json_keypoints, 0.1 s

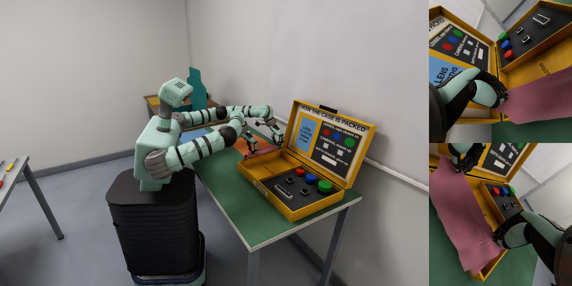R 534 104 927, 0 -1 -100, 71 -71 0, 0, tips 13 38 103, 18 50 105, 4 51 105. L 694 176 928, 1 0 -100, -71 71 0, 0, tips 14 -36 102, 18 -48 104, 3 -48 104. Base. Camera 339 -989 1556, -1 89 -46, 100 -1 -4
{"right": {"points": [534.1, 104.5, 1046.8, 526.9, 110.9, 926.8, 541.1, 96.7, 926.9], "thumb": [12.7, 38.0, 103.0], "index": [17.8, 50.1, 105.0], "middle": [3.5, 51.2, 104.7]}, "left": {"points": [692.3, 175.6, 1048.0, 686.5, 183.2, 927.9, 700.6, 169.1, 928.0], "thumb": [13.8, -36.1, 101.9], "index": [18.0, -48.2, 103.7], "middle": [3.4, -48.0, 104.2]}, "base": [0.0, 0.0, 0.000]}

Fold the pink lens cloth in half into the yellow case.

{"right": {"points": [535.2, 101.5, 1044.2, 528.1, 107.9, 924.1, 542.3, 93.8, 924.2], "thumb": [13.2, 43.0, 100.8], "index": [17.3, 44.0, 102.9], "middle": [3.6, 50.5, 104.4]}, "left": {"points": [693.5, 173.3, 1046.1, 687.7, 181.0, 926.0, 701.8, 166.9, 926.1], "thumb": [13.3, -38.2, 101.1], "index": [17.9, -46.8, 103.2], "middle": [3.5, -47.0, 103.5]}, "base": [0.0, -0.1, 0.000]}
